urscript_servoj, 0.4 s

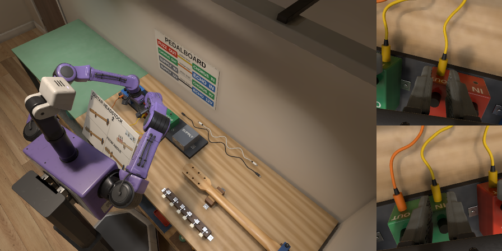R joints 111 -9 38 67 -18 -55 70, 553 58 944, 3 17 -99, 19 97 17, 23. L joints 110 26 42 79 -32 -64 37, 574 163 946, -3 -17 -99, 19 97 -17, 23. Torso joints 823. Base. Camera -139 -675 2214, 49 35 -80, 57 -82 -1
servoj([1.9452, -0.1593, 0.6619, 1.1654, -0.3119, -0.9647, 1.2273]) # right
rq_move(194) # right
servoj([1.9280, 0.4495, 0.7416, 1.3816, -0.5645, -1.1195, 0.6515]) # left
rq_move(193) # left
set_torso([0.823])
set_base([0.000, 0.000, 0.0000])

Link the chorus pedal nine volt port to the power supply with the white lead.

servoj([2.0633, -0.1132, 0.7342, 1.2022, -0.2677, -1.0918, 1.2820]) # right
servoj([2.0461, 0.4822, 0.7759, 1.4164, -0.4923, -1.2584, 0.7124]) # left
